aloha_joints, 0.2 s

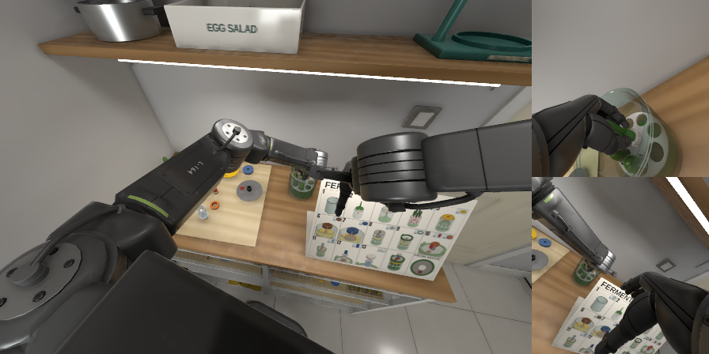R joints 135 22 -117 133 -101 68 -69, 402 -30 1217, 0 0 -100, 100 0 0, 81, tips 13 -10 103, 18 89 104, 3 90 105, -11 90 102, -24 88 86. L joints 83 10 -118 63 55 -62 103, 647 84 965, 1 0 -100, -88 -48 0, 9, tips 12 -28 105, 20 -50 106, 5 -50 105, -9 -36 47, -18 -35 42. Torso joints 872. Base. Head 24 49. Camera 126 31 1538, 59 27 -76, 41 -91 0
[1.446, 0.170, -2.053, 1.095, 0.954, -1.087, 1.792, 0.11, 0.012, -0.028, 0.105, 0.020, -0.050, 0.106, 0.005, -0.050, 0.105, -0.009, -0.036, 0.047, -0.018, -0.035, 0.042, 2.354, 0.386, -2.038, 2.321, -1.767, 1.183, -1.198, 1.00, 0.013, -0.010, 0.103, 0.018, 0.089, 0.104, 0.003, 0.090, 0.105, -0.011, 0.090, 0.102, -0.024, 0.088, 0.086, 0.872, 0.000, 0.000, 0.000, 0.419, 0.860]

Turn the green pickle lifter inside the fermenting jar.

[1.410, 0.069, -2.026, 0.937, 1.030, -1.246, 1.928, 0.00, 0.014, -0.035, 0.103, 0.019, -0.045, 0.104, 0.006, -0.048, 0.104, -0.009, -0.036, 0.048, -0.018, -0.035, 0.043, 2.353, 0.386, -2.039, 2.323, -1.770, 1.182, -1.195, 1.00, 0.013, -0.010, 0.103, 0.018, 0.089, 0.104, 0.003, 0.090, 0.105, -0.011, 0.090, 0.102, -0.024, 0.088, 0.086, 0.872, 0.000, 0.000, 0.000, 0.420, 0.860]
